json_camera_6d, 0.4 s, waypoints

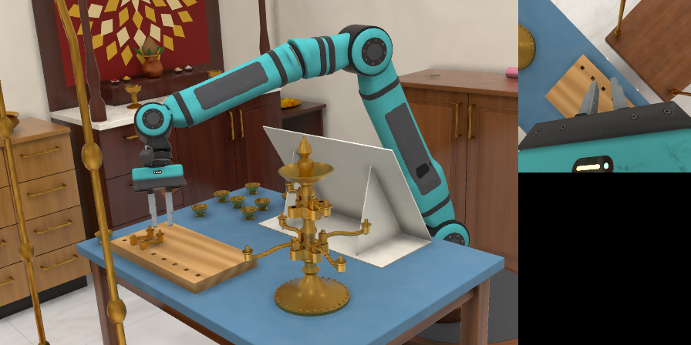R -214 108 1432, 12 98 -16, -99 10 -14, 22. Base. Camera 642, -7 -95 -29
{"arm": {"position": [-0.214, 0.108, 1.432], "rotation": [0.120, -0.174, -0.977, -0.986, 0.096, -0.139], "gripper": 0.022}, "base": [0.000, 0.000, 0.000]}

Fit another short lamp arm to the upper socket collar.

{"arm": {"position": [-0.235, 0.108, 1.477], "rotation": [-0.268, -0.167, -0.949, -0.961, -0.029, 0.276], "gripper": 0.022}, "base": [0.000, 0.000, 0.000]}
